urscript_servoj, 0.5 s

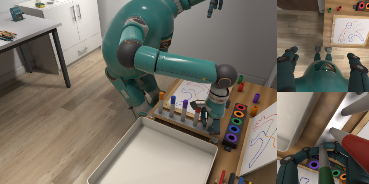R joints 101 91 -74 83 104 -86 -110, 532 -452 851, -3 5 -100, -57 82 6, 8, tips 0 -16 129, 12 10 131, -12 9 131. L joints 140 45 -53 97 -58 115 6, 371 24 1128, 0 0 -100, 0 -100 0, 126, tips 0 75 145, 12 -74 147, -12 -74 147. Torso joints 361. Base. Camera 594 -1041 1424, -42 68 -60, 86 51 -1
servoj([1.7581, 1.5934, -1.2961, 1.4463, 1.8096, -1.4982, -1.9128]) # right
rq_move(239) # right
set_thumb([0.000, -0.016, 0.129]) # right
set_index([0.012, 0.010, 0.131]) # right
set_middle([-0.012, 0.009, 0.131]) # right
servoj([2.4485, 0.7901, -0.9321, 1.6920, -1.0143, 2.0137, 0.1001]) # left
rq_move(0) # left
set_thumb([0.000, 0.075, 0.145]) # left
set_index([0.012, -0.074, 0.147]) # left
set_middle([-0.012, -0.074, 0.147]) # left
set_torso([0.361])
set_base([0.000, 0.000, 0.0000])

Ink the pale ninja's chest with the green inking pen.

servoj([1.8141, 1.6020, -1.3145, 1.4399, 1.8201, -1.5411, -1.9136]) # right
rq_move(255) # right
set_thumb([0.000, 0.000, 0.119]) # right
set_index([0.012, -0.006, 0.122]) # right
set_middle([-0.012, -0.005, 0.122]) # right
servoj([2.4472, 0.7913, -0.9319, 1.6945, -1.0140, 2.0126, 0.1008]) # left
